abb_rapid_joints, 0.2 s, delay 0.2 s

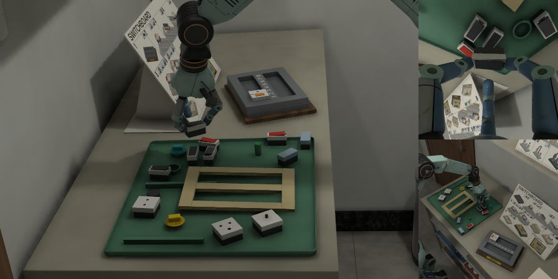R joints 2 29 91 -20 43 9, 563 -85 111, 16 -25 -96, 99 7 15, 41, tips 0 -32 147, 27 18 146, -18 11 143. Torso joints 267. Base. Camera 293 1327 770, 15 -88 -45, -99 -12 -9
MoveAbsJ [2.4,29.0,91.1,-20.2,43.3,8.6], vmax, fine, tool0;
g_MoveTo 40.8;
Set_thumb [0.0,-32.1,146.7];
Set_index [27.1,17.7,146.4];
Set_middle [-17.8,10.5,143.2];
Set_torso [266.9];
Set_base [0.0,0.0,0.0];

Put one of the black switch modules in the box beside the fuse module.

MoveAbsJ [15.0,26.6,96.2,-17.5,39.0,0.8], vmax, fine, tool0;
g_MoveTo 25.9;
Set_thumb [0.0,-22.7,144.2];
Set_index [19.4,5.6,142.4];
Set_middle [-17.7,10.5,143.3];
Set_base [0.1,-0.1,0.0];
